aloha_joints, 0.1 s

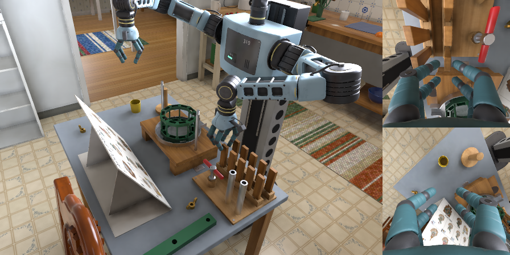R joints 119 48 -104 89 -71 98 76, 503 -247 291, 0 0 -100, -81 59 0, 36, tips 19 -26 131, 19 26 131, -19 26 131, -19 -26 131. L joints 118 64 -126 129 -87 74 61, 373 229 117, 0 0 -100, 100 0 0, 22, tips 19 19 131, 19 -19 131, -19 -19 131, -19 19 131. Torso joints 629. Base. Camera 908 786 734, -47 -66 -59, -83 56 4
[2.054, 1.113, -2.195, 2.246, -1.518, 1.298, 1.059, 0.19, 0.019, 0.019, 0.131, 0.019, -0.019, 0.131, -0.019, -0.019, 0.131, -0.019, 0.019, 0.131, 2.073, 0.832, -1.811, 1.547, -1.241, 1.709, 1.331, 0.32, 0.019, -0.026, 0.131, 0.019, 0.026, 0.131, -0.019, 0.026, 0.131, -0.019, -0.026, 0.131, 0.629, 0.000, 0.000, 0.000]

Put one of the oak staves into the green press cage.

[2.054, 1.113, -2.195, 2.246, -1.518, 1.298, 1.059, 0.18, 0.019, 0.017, 0.131, 0.019, -0.016, 0.131, -0.019, -0.016, 0.131, -0.019, 0.017, 0.131, 2.073, 0.833, -1.812, 1.549, -1.244, 1.709, 1.332, 0.33, 0.019, -0.026, 0.131, 0.019, 0.026, 0.131, -0.019, 0.026, 0.131, -0.019, -0.026, 0.131, 0.629, 0.000, 0.000, 0.000]
